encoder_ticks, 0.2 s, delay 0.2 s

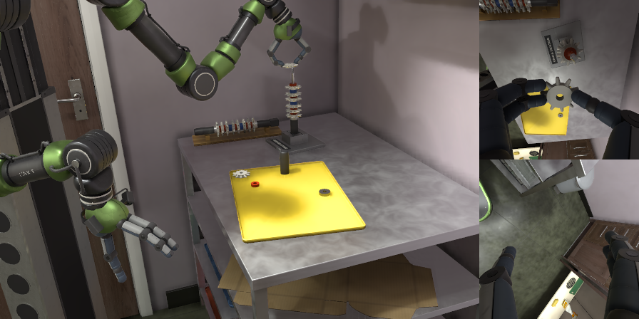R joints 4 -35 140 0 -110 1, 304 -238 904, 57 -6 -82, 82 -7 57, 126, tips 0 -75 146, 12 74 147, -12 74 147. L joints 48 31 104 20 -100 158, 482 604 1094, 0 0 -100, 96 27 0, 32, tips 0 25 129, 12 -25 131, -12 -23 131. Torso joints 660. Base. Camera 699 -939 1435, -24 89 -39, 97 22 -7
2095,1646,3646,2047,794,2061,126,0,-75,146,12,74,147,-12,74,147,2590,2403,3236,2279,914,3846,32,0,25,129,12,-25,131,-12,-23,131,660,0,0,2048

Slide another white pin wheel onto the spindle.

2096,1645,3647,2047,795,2060,126,0,-75,146,12,74,147,-12,74,147,2610,2446,3183,2256,937,3867,17,0,19,126,12,-18,128,-12,-20,129,660,0,0,2048
